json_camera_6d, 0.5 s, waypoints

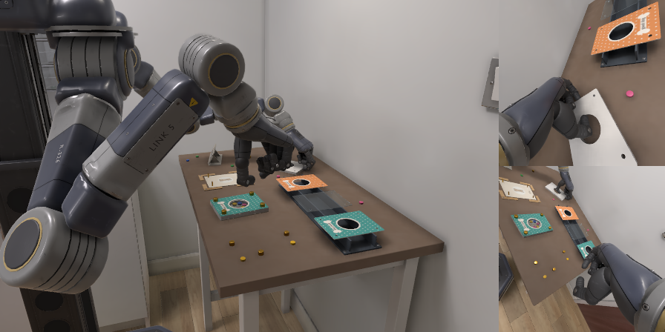R 16 30 597, 1 94 34, 65 -27 71, 10, tips 17 29 107, 18 64 108, 6 44 74, -10 40 66, -22 39 60. L 168 14 1167, 1 94 34, -82 -19 54, 21, tips 16 -21 106, 17 -70 107, 6 -43 73, -10 -40 65, -21 -39 59. Base. Camera 416, -1 -94 -34
{"right": {"position": [0.016, 0.030, 0.597], "rotation": [-0.764, -0.214, 0.609, 0.645, -0.270, 0.715], "gripper": 0.010, "thumb": [0.017, 0.029, 0.107], "index": [0.018, 0.064, 0.108], "middle": [0.006, 0.044, 0.074], "ring": [-0.010, 0.040, 0.066], "little": [-0.022, 0.039, 0.060]}, "left": {"position": [0.168, 0.014, 1.167], "rotation": [-0.573, 0.286, -0.768, -0.819, -0.192, 0.540], "gripper": 0.021, "thumb": [0.016, -0.021, 0.106], "index": [0.017, -0.070, 0.107], "middle": [0.006, -0.043, 0.073], "ring": [-0.010, -0.040, 0.065], "little": [-0.021, -0.039, 0.059]}, "base": [0.000, 0.000, 0.000]}

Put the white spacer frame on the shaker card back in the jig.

{"right": {"position": [-0.010, 0.081, 0.650], "rotation": [-0.931, -0.116, 0.347, 0.365, -0.325, 0.872], "gripper": 0.009, "thumb": [0.017, 0.029, 0.107], "index": [0.017, 0.064, 0.108], "middle": [0.006, 0.044, 0.075], "ring": [-0.010, 0.040, 0.066], "little": [-0.021, 0.039, 0.059]}, "left": {"position": [0.125, -0.007, 1.144], "rotation": [-0.383, 0.322, -0.866, -0.924, -0.123, 0.362], "gripper": 0.005, "thumb": [0.017, -0.028, 0.105], "index": [0.018, -0.063, 0.105], "middle": [0.006, -0.043, 0.067], "ring": [-0.009, -0.040, 0.059], "little": [-0.020, -0.040, 0.055]}, "base": [0.000, 0.000, 0.000]}
